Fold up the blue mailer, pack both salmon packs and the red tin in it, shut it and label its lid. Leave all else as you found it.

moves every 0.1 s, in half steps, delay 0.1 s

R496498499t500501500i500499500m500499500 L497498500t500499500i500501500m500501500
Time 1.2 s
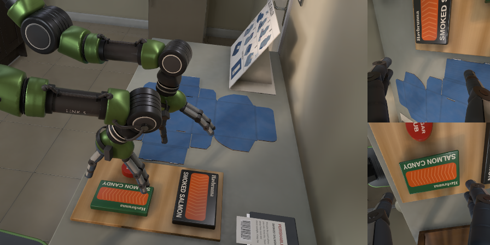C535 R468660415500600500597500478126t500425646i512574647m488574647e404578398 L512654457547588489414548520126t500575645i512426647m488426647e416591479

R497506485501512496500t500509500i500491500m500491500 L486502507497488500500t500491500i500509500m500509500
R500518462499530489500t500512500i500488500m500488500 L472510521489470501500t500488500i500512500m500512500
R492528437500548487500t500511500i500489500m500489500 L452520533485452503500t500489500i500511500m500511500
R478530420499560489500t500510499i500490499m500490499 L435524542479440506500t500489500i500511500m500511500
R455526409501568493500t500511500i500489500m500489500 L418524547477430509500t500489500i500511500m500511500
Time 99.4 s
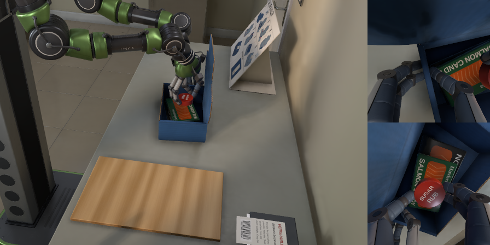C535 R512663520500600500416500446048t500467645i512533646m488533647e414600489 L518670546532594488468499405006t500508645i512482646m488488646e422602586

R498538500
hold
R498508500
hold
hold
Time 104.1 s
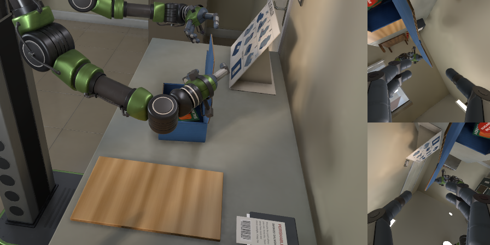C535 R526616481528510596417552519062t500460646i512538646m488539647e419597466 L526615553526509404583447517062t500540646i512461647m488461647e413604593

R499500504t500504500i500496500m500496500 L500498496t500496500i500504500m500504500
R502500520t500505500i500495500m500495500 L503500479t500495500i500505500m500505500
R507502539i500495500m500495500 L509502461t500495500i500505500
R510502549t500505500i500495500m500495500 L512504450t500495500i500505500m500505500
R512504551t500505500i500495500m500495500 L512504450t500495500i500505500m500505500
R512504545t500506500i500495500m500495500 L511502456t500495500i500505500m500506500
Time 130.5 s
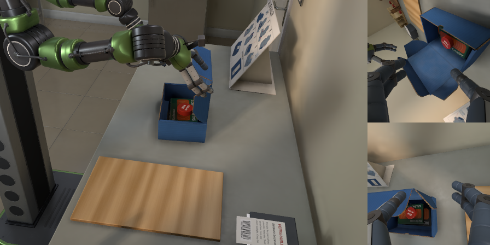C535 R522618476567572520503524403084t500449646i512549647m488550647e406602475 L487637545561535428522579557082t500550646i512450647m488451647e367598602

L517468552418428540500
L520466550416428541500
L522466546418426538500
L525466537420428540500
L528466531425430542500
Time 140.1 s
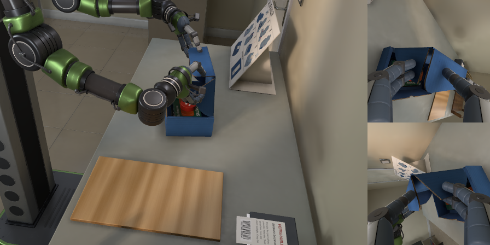C535 R521634494555543572486589457047t500467645i512532647m488531647e410601473 L519632547554565446518429432049t500533646i512468647m488467647e400604591

R498490454
R506488449m500500499
R518488447m500498500 L498500500
R530490464
R543492489i500501499 Lt500497499m500503499
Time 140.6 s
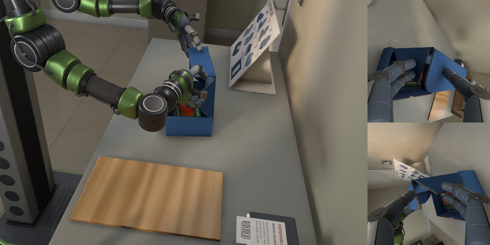C535 R522632485554543572486590458048t500467645i512531647m488533646e413600470 L520632547554565446517429432048t500534646i512468647m488468647e400604591

R542496515
R534496534500500500500
R521498536
R507498525
Lm500502500
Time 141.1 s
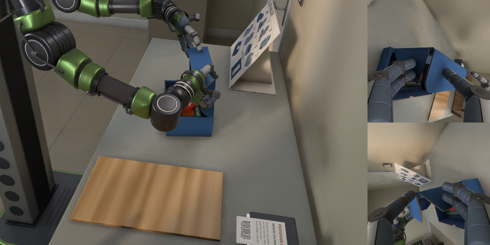C535 R530631487554543573486590458048t500467645i512532646m488532647e420597469 L520632547554565446517429432048t500533645i512468647m488469646e400604591

Lt500497500
hold
Lm500501500
hold
R491498507498498496500
R483498512495496493500
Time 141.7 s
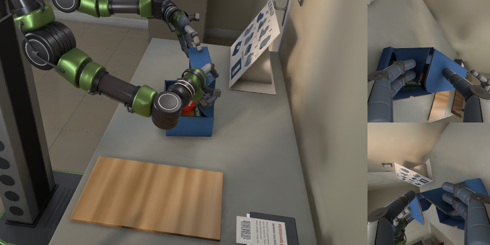C535 R530631488554543573486590458048t500467645i512532646m488532647e420597469 L520632547554565446517429432048t500533645i512468647m488469647e400604591

R478500519495494491500 L498500502500500496500
R478500521495494489500 L499502504499500492500t500497500
R481502523495494491500 L499502504497498490500
R483504522493494491500 L501502506497498490500
R485506522493494491500 L501502506497498490500
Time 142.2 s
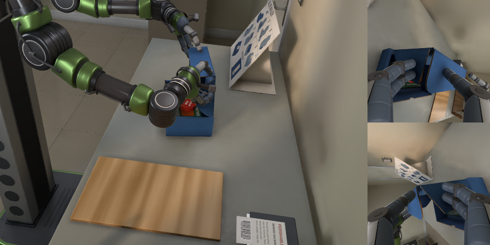C535 R526632492554542573494588454048t500467645i512532646m488532647e417599471 L520632547557562446515427433048t500533646i512468647m488469647e399604591

R487506524495496491500 L501502506497498490500
R489508526495496491500 L499502506497498490500m500500499
R489508526495496493500 L499502508497498490500
R492506519497496494500m500500499 L499502506497500492500
hold
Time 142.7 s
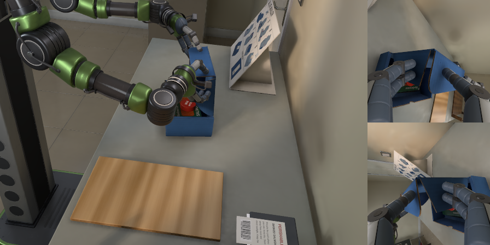C535 R524633496555542573501586450048t500467645i512532646m488532647e415599472 L520632548561557445511425435048t500533646i512468647m488468646e398604591

Lm500500501
hold
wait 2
R498498502m500499501e500506500 L498498500e500506500
Re496514500 Le500514500
Re494524503 Lm500502501e500522500
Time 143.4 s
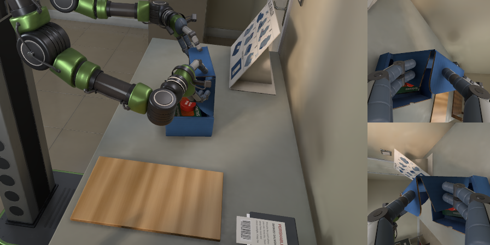C535 R524633497554541573502586450049t500467645i512532646m488533646e415600472 L520632549562556445509425435048t500533646i512468647m488467647e398604591

Re492534503 Lm500502500e500530500
R498498502m500499500e492540503 Le500538500
Re490546503 Le500544500
Re492552503 Le500548500
Rm500499500e492554503 Lt500498499e502552500
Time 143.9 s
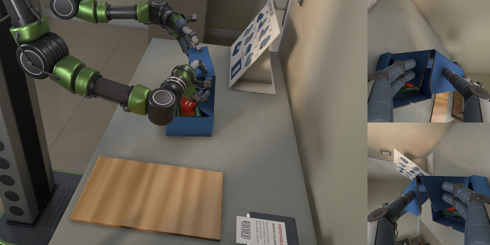C535 R524633497554542573502586450048t500467645i512532646m488532647e413607473 L520632549562556444509425435048t500533646i512468647m488468647e397611591

Re494556503 Le504554500
Re494556503 Le504554500
Rm500498500e496554500 Le506554499
Re498552500 Le508552499
Re500548500 Lt500499500e508548501
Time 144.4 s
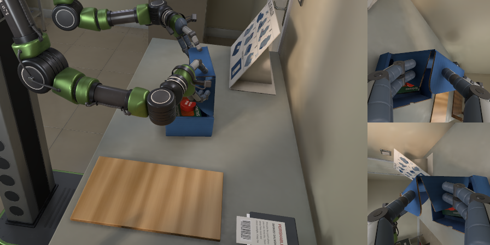C535 R524633497554542573502586450049t500467645i512532646m488532647e412618474 L520632549562556445510425435047t500533645i512468647m488468647e398622591

R498500502e500542500 Le508542501
Re502534500 Lm500502499e508534499
Re502526500 L498500502e506526499
Le506518499
hold
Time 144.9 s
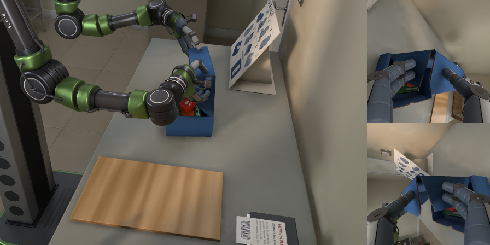C535 R524633497554541573502586450049t500467645i512532646m488532647e411627474 L520632549562556445509425435048t500533645i512468647m488468646e399630591

Rt500501500 L498500500m500502500
Rm500498500
Lt500499501
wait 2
R502490502502506514500t500493500i500507500m500505500 Lm500503500
R504482501503512528500t500492500m500507500
R508478503505522538500t500492500m500507500 Lt500498499
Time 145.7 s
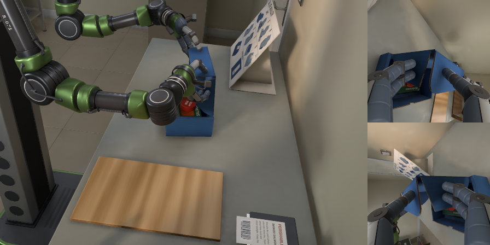C535 R524633497554542573500587450050t500466646i512533646m488533647e411628474 L520632549562556444509425435048t500533646i512468647m488468646e399631591

R510480503503530540500t500497500m500505500
R514484502498538547500
R519486504493542553500t500501500
R525488503487536570500m500498499
R529490502486528578500m500497499
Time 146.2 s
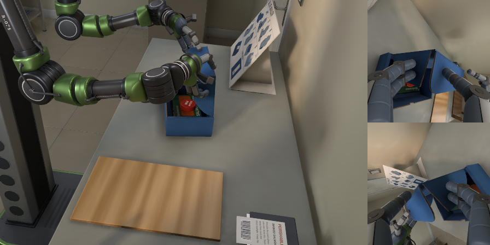C535 R527630497552559561463580454065t500459646i512539646m488543647e409629476 L520632549562556444509425435047t500533645i512468647m488469647e399631591

R524506499491518556500m500496499
R508528499499510520500m500495500 L498502500498500496500
R482538498505500477500m500495500 L482510502490498483500
R458538499512496448500 L466520504480496466500
R445534497516494432500m500497500 L453528508476496457500t500497500
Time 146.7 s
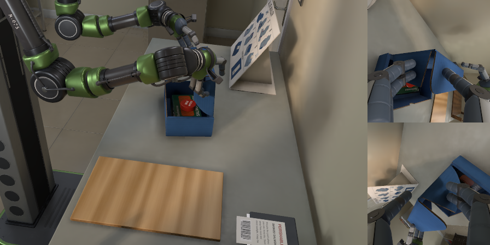C535 R530634497539576553437563456063t500460646i512539646m488540646e415627476 L520633549563553444507423436047t500533645i512468647m488469646e398631591

R443534495517492429500 L449534510478496452500m500501500
R447536495516488432500m500498501 L449538510488504451500
R453538494514484436500m500499501 L450542506496510448500
R457542495512480438500 L452544504504516449500m500500501
R461544495508476438500 L454546500508520451500
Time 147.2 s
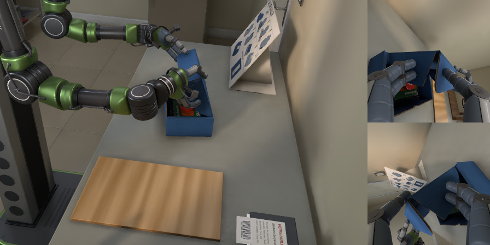C535 R520640497563545563476589460064t500458646i512539646m488538647e398631478 L510639550575523438480418446047t500533646i512468647m488470646e386630590

R465544494504474439500t500502500i500499500m500498500 L456548502512522454500m500499500
R469542494501472441500t500505499i500497500m500496499 L460550501517522456500t500497499
R473542493495472446500t500509499i500494500m500494499 L464550501519520459500
R477538493492472451500t500511499i500493500m500493499 L470548500520516463500
R483526496492480465500t500507500i500496500m500495500 L478534501513512476500
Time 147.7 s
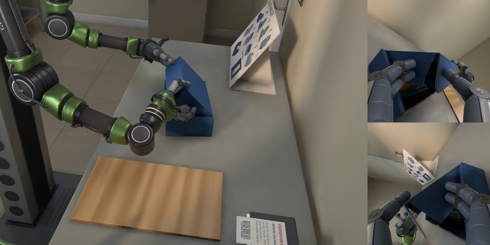C535 R513649496563517576521590462061t500459645i512537646m488537646e404630475 L501648549570505428448435445047t500532645i512468647m488468647e390631590

hold
R496504499t500501500i500501500m500498500 Lm500502500
Ri500502500m500499500 L498500500502500498500t500499500
Rt500499500 Lm500503499
Ri500502500m500500501
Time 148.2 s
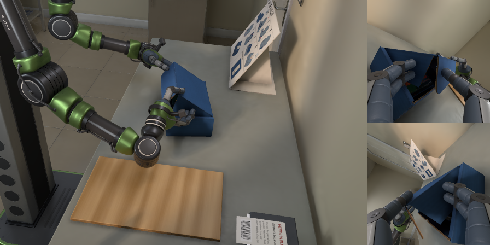C535 R511652495558511580538584461055t500462645i512534646m488535646e410628472 L498653549566502425439445444047t500531645i512468647m488467647e392631590

Rt500499500i500502500 Lt500499500
Rm500501500 L495496509499500506500t500501501i500499500m500501500
Rt500499500i500503500m500503500 L491488523496498515500t500502501
Rt500498500i500505500m500505499 L484482532493498527500m500499500
Rt500498500m500506500 L475478529491498537500t500501500i500499500
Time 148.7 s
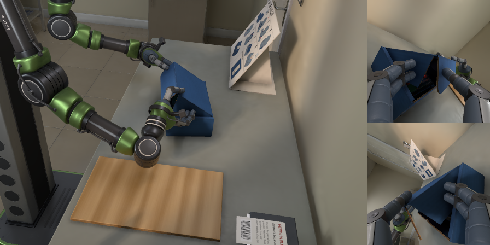C535 R511652495558511580538584461058t500460645i512536646m488535647e411628472 L498652551567504425440443444048t500533646i512468647m488468646e391631590

Rt500498500m500505500 L467478522489500554500
Rm500504500 L460478517484502568500
L460478515482504581500
L461478511481506589500
Rm500501501 L469478508481504593500
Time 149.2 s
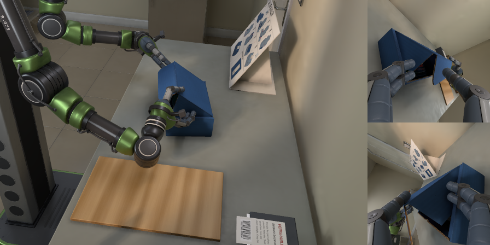C535 R511652495558511581538584461066t500458645i512540646m488542646e411628472 L492649556561523424468420450050t500534646i512467647m488467646e382630586

L478476505483502591500
Rt500500501m500500501 L490470499485496589500
Rm500499500 L501466492487492588500
Rm500498500 L508464481487488586500
L513464472488486582500
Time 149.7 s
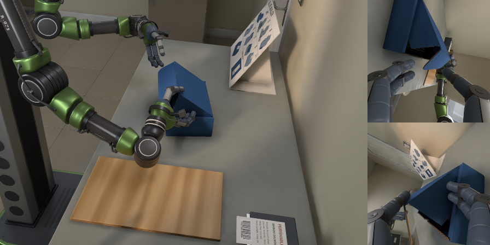C535 R511652495558511581538584461067t500457646i512540646m488543647e411628472 L487644556537547420526412460050t500534646i512467647m488467646e379629585

Rt500502499i500498500 L515470458489484572500
Rt500506499i500495500m500495500 L515478444489484560500
Rt500510499i500492500m500493500 L515490426492484547500
Rt500508499i500495500m500494499 L516498405493484537500
Ri500496500m500494499 L517510397495484525500
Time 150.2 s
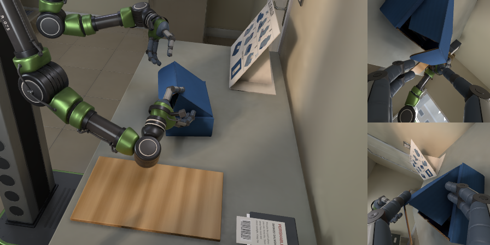C535 R511652495558511581538584461062t500460645i512536646m488542647e411628472 L490639546519555419569434471050t500534646i512467647m488467646e382630589

L520526403496484513500
Rt500503500 L525540422499486504500
Rt500501500m500497500 L533546445
R496494497502504500500i500501500 L534544467503496492500
R493486489502510500500m500498500 L526534485508504481500
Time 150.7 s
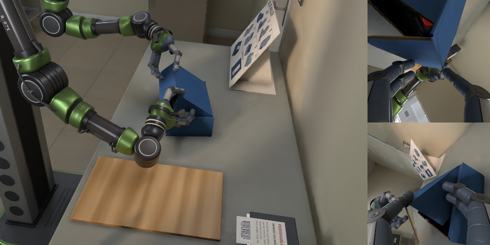C535 R511652495558511580538584461055t500464645i512533646m488539646e411628472 L496645528520556420579442479050t500534646i512467647m488467646e386630594

R488476467502522500500i500500501m500497500 L514522496509506477500
R483466444500534498500t500496500i500506500m500501500 L506510499508506481500
R484464417500542498500t500494500i500508500m500504500
R493464396500544498500t500495501i500507500
R500472405500536500500
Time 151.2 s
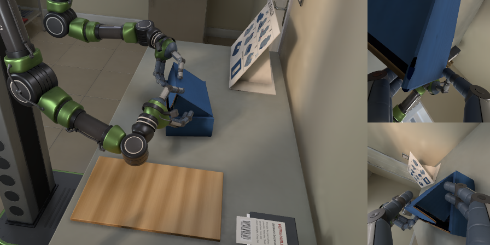C535 R509648487571511570531584456059t500461645i512537647m488538646e401630475 L499649526525557422571434475050t500534646i512467647m488467646e389631594

R504482439
R501492474500510500500 Lt500499499i500501500
L498500502
hold
hold
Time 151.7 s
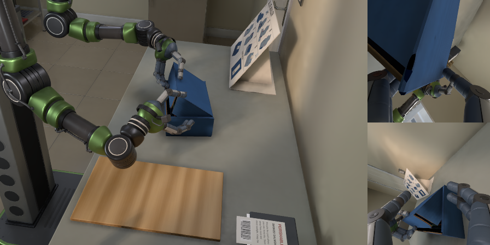C535 R510644474581511558524584451065t500458646i512541647m488541646e397631475 L500649526525557422571434474050t500534645i512467647m488467646e389631594

hold
hold
R500500502
hold
Lt500499500
R498498502
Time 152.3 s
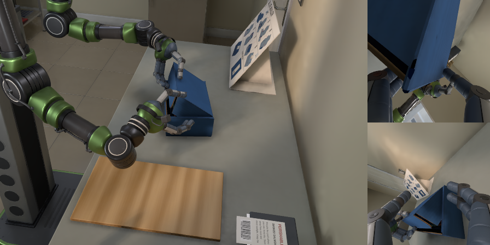C535 R510644474581510557524584451065t500458646i512541647m488541646e397631476 L499649526525557422571434474050t500534645i512467647m488467646e389631594

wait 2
R504498467475500491500t500508500i500492500m500491501 L500502502501502496500
R508498433448500484500t500512500i500488500m500488501 L499506504503504490500t500499501
R512500406429500479500t500512500i500488500m500488500 L499512504506506481500
R514502400423498477500t500512500i500488500m500488500 L496518502509508473500
R516504399421498478500t500504499i500497499m500497499 L494522503508508471500t500498500
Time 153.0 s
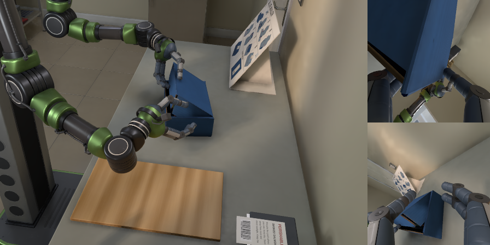C535 R512644463583519553530565430043t500469646i512530647m488530647e401630472 L499650527527557422566430472051t500535646i512467647m488467646e389631594

R514506402421498480500t500514496i500490498m500489498 L492522503506508471500
R514508402421500482500t500505500i500495500m500495500 L492522503503506477500
R512508404423500483500t500511497i500492498m500492498 L492520503500502488500i500501499
R514510405424500485500t500498502i500499501m500499501 L490514501499500504500t500498499
R515510407424500487500t500506499i500495499m500495499 L490508501501500520500
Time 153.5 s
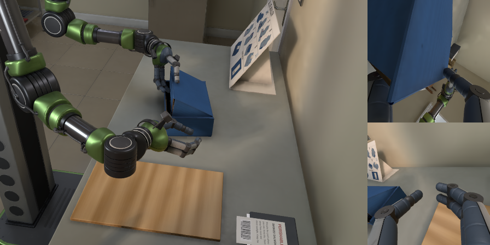C535 R515647442586533539537513408021t500482644i512520645m488520646e408627462 L498655527533554423553422467051t500535646i512467646m488467646e387630594

R513512410424502489500t500496502i500501501m500502501 L488504501504502534500
R513512408424502491500 L488502501509502543500t500497499i500501500
R508516406420502490500t500495501 L486504504511502539500
R506520403414502487500 L486510504512502529500
R501526399407500481500 L486520504512502517500t500496500
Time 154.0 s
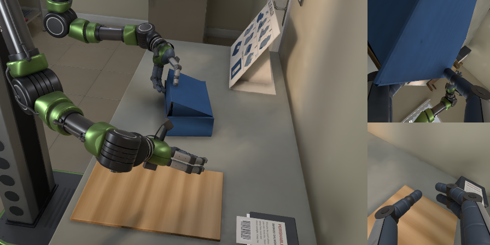C535 R518650422590541518535459416025t500479645i512520646m488521646e412625457 L496656527518564425569438464051t500535645i512467646m488467646e389631593

R499530397401500480500 L486526504511504509500
R500532401401498478500 L486534504510504501500
R504534405402496478500 L488536503510504497500t500496500
R509536414411496479500 L490538501507502493500t500496500
R515540426423496481500 L492538501507500491500
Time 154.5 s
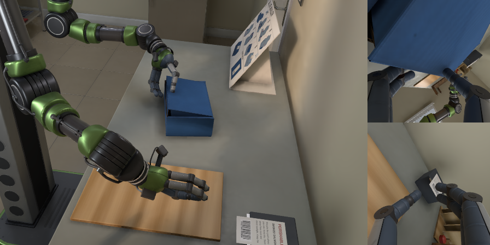C535 R519656400595530494526411463026t500478645i512520646m488521646e410626458 L494662527514570430571444458050t500534646i512467646m488467646e390631594

R523538443442498485500 L494534501505500491500
R533534456458498489500 L496526502
R551530471477500493500 L498518502
R564528482
R552518494
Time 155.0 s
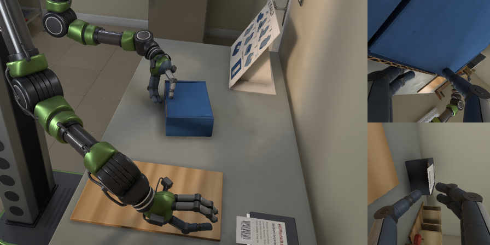C535 R526664389598517488517402497026t500478645i512520646m488521646e413624456 L493668527517571432568442456049t500533646i512467646m488467646e388631594

R528508498
L498500502500500500500t500498499
R500498502
hold
Lt500499500
R508498501t500502499i500499500m500499500
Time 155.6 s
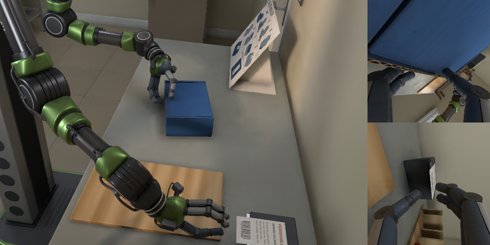C535 R532666388598517487517401498026t500478645i512520646m488521646e418621452 L493668527517571431568441456049t500533645i512467646m488467646e388631594

R528500498t500512496i500492498m500492498
R542500497t500503500i500498500m500498500
R546500494t500512496i500491497m500490497 Lt500499500
R540500497t500497502i500501501m500501501
R534498498t500505499i500496499m500496499
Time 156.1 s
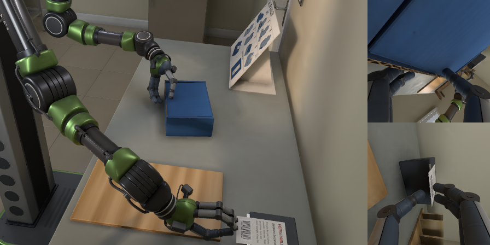C535 R538666387598517487517401497011t500487643i512515645m488515645e423618449 L493668527517571432568441456049t500533645i512467646m488467646e388631594

R524498499t500494503i500504502m500503502
hold
Lt500500501
R500498502
Rm500501500
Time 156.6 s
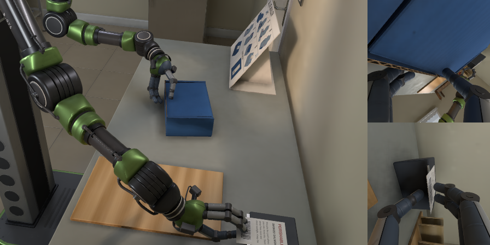C535 R543666387598517487517401497018t500482646i512517647m488517647e427615447 L493668527517571432568441456049t500534646i512467646m488467646e388631594

hold
Rt500505500i500496500m500496500 L498498502
R498496502i500495500m500495500 L495484505t500500499
Rt500506500i500495500m500495500 L491466511
R498494502t500506500i500495500m500495500 L494452517500502498500
Rt500506500i500495500m500495500 L501450520500504496500
Rt500506500i500495500m500495500 L515450522501508492500
